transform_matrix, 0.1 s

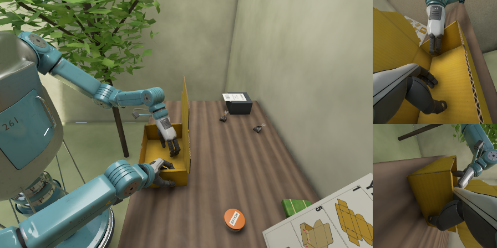R 616 -85 30, 61 3 -79, -5 100 1, 5, tips 16 40 122, 21 59 125, 4 60 124. L 586 78 17, 0 0 -100, -64 77 0, 47, tips 15 -17 124, 21 -79 125, 4 -78 125. Base. Camera 662 -465 562, 0 80 -60, 100 1 1
right matrix: -0.789 -0.045 0.613 0.616 -0.031 0.999 0.034 -0.085 -0.614 0.008 -0.789 0.030; gripper: 0.005; thumb: 0.016 0.040 0.122; index: 0.021 0.059 0.125; middle: 0.004 0.060 0.124
left matrix: -0.768 -0.641 0.000 0.586 -0.641 0.768 -0.001 0.078 0.000 -0.001 -1.000 0.017; gripper: 0.047; thumb: 0.015 -0.017 0.124; index: 0.021 -0.079 0.125; middle: 0.004 -0.078 0.125
base: 0.000 0.000 0.000

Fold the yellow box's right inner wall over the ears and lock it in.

right matrix: -0.788 -0.044 0.614 0.627 -0.031 0.999 0.032 -0.093 -0.614 0.007 -0.789 0.028; gripper: 0.000; thumb: 0.016 0.054 0.117; index: 0.020 0.050 0.122; middle: 0.004 0.056 0.122
left matrix: -0.767 -0.641 0.000 0.597 -0.641 0.767 -0.002 0.071 0.001 -0.002 -1.000 0.017; thumb: 0.015 -0.016 0.124; index: 0.021 -0.078 0.125
